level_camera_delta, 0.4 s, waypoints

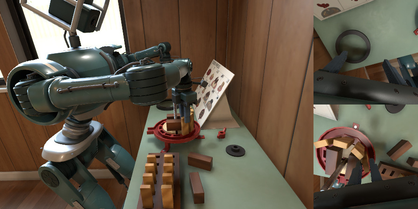R 81 346 674, 1 100 0, 43 0 -90, 20. L 34 311 1081, 1 100 -1, -57 -1 -82, 91. Base. Camera 480, -4 38 93, 100 10 0

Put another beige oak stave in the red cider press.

R497462493500501500500 B500500500
